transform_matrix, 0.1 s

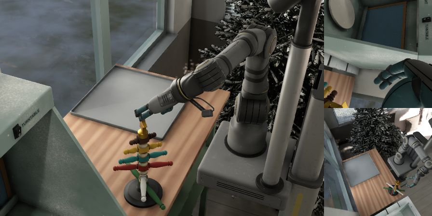R 269 346 378, 44 -39 -81, 68 74 1, 52, tips 13 7 104, 17 72 106, 4 72 105. Base. Camera -125 1257 1149, 30 -74 -60, -92 -39 2
matrix: -0.592 0.676 0.440 0.269 0.551 0.737 -0.391 0.346 -0.588 0.011 -0.809 0.378; gripper: 0.052; thumb: 0.013 0.007 0.104; index: 0.017 0.072 0.106; middle: 0.004 0.072 0.105
base: 0.000 0.000 0.000

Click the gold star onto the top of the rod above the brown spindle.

matrix: -0.592 0.675 0.440 0.264 0.551 0.737 -0.391 0.350 -0.588 0.011 -0.808 0.386
